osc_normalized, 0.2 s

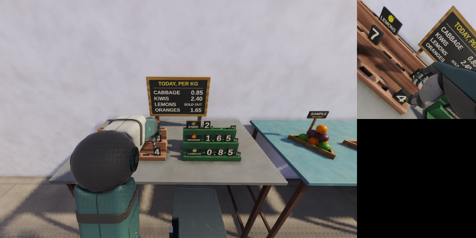R 73 -559 133, 0 -11 -99, 0 -99 11, 32, tips 15 23 125, 24 70 125, 7 70 125. Base. Head -90 28. Camera -60 82 630, 0 -88 -47, -100 0 0

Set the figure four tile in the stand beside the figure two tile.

[-0.016, -0.019, -0.119, 0.000, -0.001, -0.006, 0.55, -0.001, 0.049, 0.000, 0.000, -0.034, 0.001, 0.000, -0.034, 0.000, 0.000, 0.000, 0.000, 0.000, 0.000]
